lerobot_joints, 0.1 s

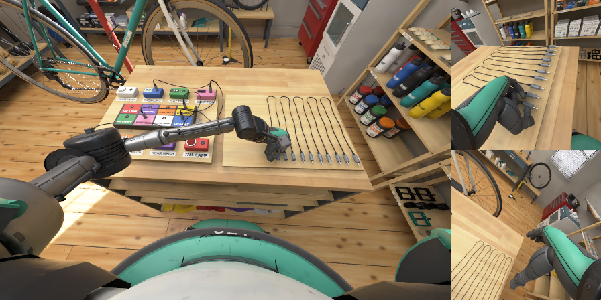R joints 119 52 -75 80 -99 92 -154, 573 -301 430, 0 0 -100, 100 0 0, 96, tips 15 -12 123, 21 106 124, 4 106 125, -13 107 122, -28 104 102. L joints 59 19 -79 101 51 -52 39, 378 -163 17, -27 -25 -93, -69 73 0, 10, tips 17 -29 106, 18 -65 108, 6 -43 75, -10 -40 67, -22 -39 60. Torso joints 255. Base. Head 3 53. Camera 121 3 472, 51 3 -86, 5 -100 -1
{"right_j1.pos": 119.1, "right_j2.pos": 52.3, "right_j3.pos": -75.5, "right_j4.pos": 79.8, "right_j5.pos": -99.1, "right_j6.pos": 91.7, "right_j7.pos": -153.8, "right_grip.pos": 100, "right_thumb_x.pos": 14.9, "right_thumb_y.pos": -12.0, "right_thumb_z.pos": 123.1, "right_index_x.pos": 21.1, "right_index_y.pos": 105.6, "right_index_z.pos": 124.2, "right_middle_x.pos": 3.9, "right_middle_y.pos": 106.3, "right_middle_z.pos": 125.3, "right_ring_x.pos": -12.6, "right_ring_y.pos": 106.7, "right_ring_z.pos": 121.6, "right_little_x.pos": -28.2, "right_little_y.pos": 104.4, "right_little_z.pos": 102.2, "left_j1.pos": 59.1, "left_j2.pos": 18.8, "left_j3.pos": -78.8, "left_j4.pos": 101.1, "left_j5.pos": 51.1, "left_j6.pos": -52.2, "left_j7.pos": 39.2, "left_grip.pos": 10, "left_thumb_x.pos": 17.3, "left_thumb_y.pos": -29.3, "left_thumb_z.pos": 106.2, "left_index_x.pos": 17.7, "left_index_y.pos": -64.5, "left_index_z.pos": 108.3, "left_middle_x.pos": 6.1, "left_middle_y.pos": -43.4, "left_middle_z.pos": 74.6, "left_ring_x.pos": -9.9, "left_ring_y.pos": -40.2, "left_ring_z.pos": 66.6, "left_little_x.pos": -21.6, "left_little_y.pos": -39.4, "left_little_z.pos": 59.8, "t1.pos": 254.8, "forward.pos": 0.0, "left.pos": 0.0, "turn_left.pos": 0.0, "pan.pos": 2.9, "tilt.pos": 52.7}

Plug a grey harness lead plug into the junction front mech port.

{"right_j1.pos": 119.1, "right_j2.pos": 52.3, "right_j3.pos": -75.5, "right_j4.pos": 79.8, "right_j5.pos": -99.1, "right_j6.pos": 91.6, "right_j7.pos": -153.8, "right_grip.pos": 100, "right_thumb_x.pos": 14.9, "right_thumb_y.pos": -12.0, "right_thumb_z.pos": 123.1, "right_index_x.pos": 21.1, "right_index_y.pos": 105.6, "right_index_z.pos": 124.2, "right_middle_x.pos": 3.9, "right_middle_y.pos": 106.3, "right_middle_z.pos": 125.3, "right_ring_x.pos": -12.6, "right_ring_y.pos": 106.7, "right_ring_z.pos": 121.6, "right_little_x.pos": -28.2, "right_little_y.pos": 104.3, "right_little_z.pos": 102.2, "left_j1.pos": 58.4, "left_j2.pos": 18.7, "left_j3.pos": -79.2, "left_j4.pos": 100.5, "left_j5.pos": 50.7, "left_j6.pos": -51.4, "left_j7.pos": 38.8, "left_grip.pos": 10, "left_thumb_x.pos": 17.3, "left_thumb_y.pos": -29.5, "left_thumb_z.pos": 106.0, "left_index_x.pos": 17.6, "left_index_y.pos": -64.6, "left_index_z.pos": 108.3, "left_middle_x.pos": 6.0, "left_middle_y.pos": -43.4, "left_middle_z.pos": 74.3, "left_ring_x.pos": -10.0, "left_ring_y.pos": -40.2, "left_ring_z.pos": 66.7, "left_little_x.pos": -21.4, "left_little_y.pos": -39.5, "left_little_z.pos": 59.8, "t1.pos": 254.9, "forward.pos": 0.0, "left.pos": 0.0, "turn_left.pos": 0.0, "pan.pos": 2.9, "tilt.pos": 52.7}
